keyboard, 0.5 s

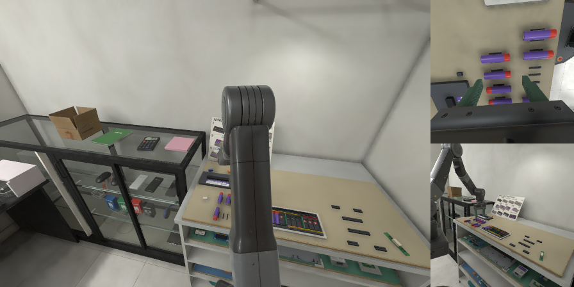R 109 627 587, 0 100 0, -21 0 -98, 77. Base. Camera 1552, 0 50 87, 100 0 0

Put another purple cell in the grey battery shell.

> a37 f10 w20
